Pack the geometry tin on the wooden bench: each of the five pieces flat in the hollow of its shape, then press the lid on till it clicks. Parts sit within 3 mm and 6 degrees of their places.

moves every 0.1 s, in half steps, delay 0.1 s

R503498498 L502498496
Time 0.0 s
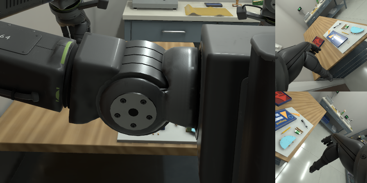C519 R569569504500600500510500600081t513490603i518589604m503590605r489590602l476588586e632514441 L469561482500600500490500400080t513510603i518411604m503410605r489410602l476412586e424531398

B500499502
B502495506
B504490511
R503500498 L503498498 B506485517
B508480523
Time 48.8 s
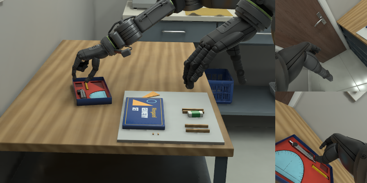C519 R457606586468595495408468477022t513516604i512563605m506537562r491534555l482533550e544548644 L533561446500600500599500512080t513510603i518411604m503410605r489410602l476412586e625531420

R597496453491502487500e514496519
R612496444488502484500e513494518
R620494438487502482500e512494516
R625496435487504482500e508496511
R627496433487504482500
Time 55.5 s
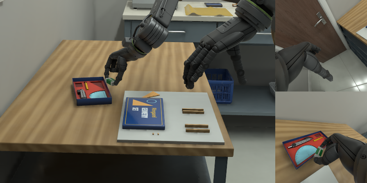C519 R474605587468594488446492584023t512515604i513564605m506537556r492535550l482534545e537533630 L534561446500600500599500512080t513510603i518411604m503410605r489410602l476412586e625531420

R385502583505558504500
R393506577505554504500
R416516561504544502500
R440524543504532502500
R469522525
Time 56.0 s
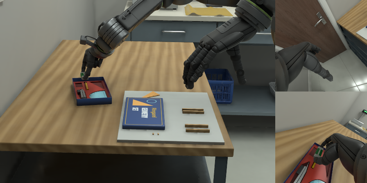C519 R455607601466594502478489597023t513515604i513564605m506537556r492535550l482535545e532540619 L533561446500600500599500512080t513510603i518411604m503410605r489410602l476412586e625531420

R487514512
hold
hold
hold
hold
R498508501
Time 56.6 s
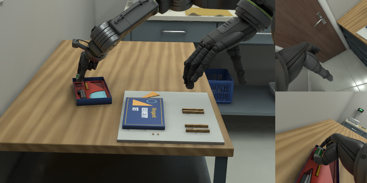C519 R453609603465594504481488598023t513515604i513564605m506537556r492535550l482535545e532543616 L534561446500600500599500512080t513510603i518411604m503410605r489410602l476412586e625531420

R498518501500500497500
R498522501
R500522500
R500514500
R501508502
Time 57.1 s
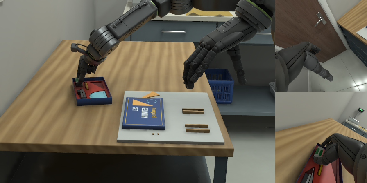C519 R452613603466594505481488598023t513515604i513564605m506537556r492535550l482535545e531545614 L533561446500600500599500512080t513510603i518411604m503410605r489410602l476412586e625531420

hold
hold
hold
R502498503500500497500
hold
R502498503500498497500
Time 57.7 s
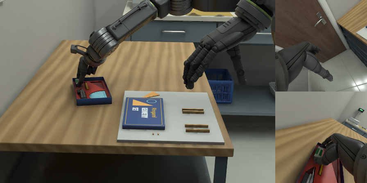C519 R452613603467594505481488597023t513515604i513564605m506537556r492535550l482535545e531546614 L534561446500600500599500512080t513510603i518411604m503410605r489410602l476412586e625531420

R502498503
hold
hold
Rt501505500i500495500
Rt500502500i500498500
Rt500499500i500501500
